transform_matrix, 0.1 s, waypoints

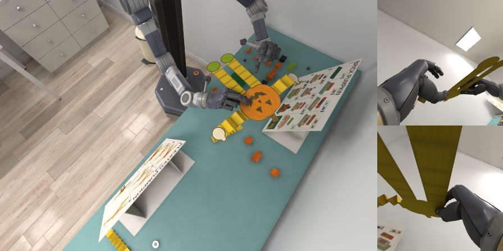R 710 -50 331, 75 66 -6, 14 -7 99, 0, tips 15 40 124, 24 49 125, 9 51 124, -9 40 60, -20 38 54. L 605 84 342, 65 -76 -3, -9 -4 -100, 44, tips 15 -17 124, 24 -76 125, 6 -76 125, -10 -40 66, -21 -39 60. Base. Camera 910 -362 920, -35 14 -93, 47 88 -4
right matrix: -0.652 0.136 0.746 0.710 0.745 -0.069 0.663 -0.050 0.142 0.988 -0.057 0.331; gripper: 0.000; thumb: 0.015 0.040 0.124; index: 0.024 0.049 0.125; middle: 0.009 0.051 0.124; ring: -0.009 0.040 0.060; little: -0.020 0.038 0.054
left matrix: -0.755 -0.089 0.649 0.605 -0.649 -0.036 -0.760 0.084 0.091 -0.995 -0.031 0.342; gripper: 0.044; thumb: 0.015 -0.017 0.124; index: 0.024 -0.076 0.125; middle: 0.006 -0.076 0.125; ring: -0.010 -0.040 0.066; little: -0.021 -0.039 0.060
base: 0.000 0.000 0.000

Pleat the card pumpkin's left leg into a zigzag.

right matrix: -0.674 0.110 0.730 0.712 0.732 -0.031 0.680 -0.051 0.098 0.993 -0.060 0.333; thumb: 0.019 0.070 0.108; index: 0.018 0.031 0.117; middle: 0.006 0.040 0.117; ring: -0.009 0.040 0.059; little: -0.020 0.039 0.054
left matrix: -0.830 -0.073 0.553 0.595 -0.552 -0.026 -0.833 0.086 0.076 -0.997 -0.019 0.340; gripper: 0.045; middle: 0.006 -0.077 0.125; little: -0.021 -0.039 0.058
base: 0.000 0.000 0.001
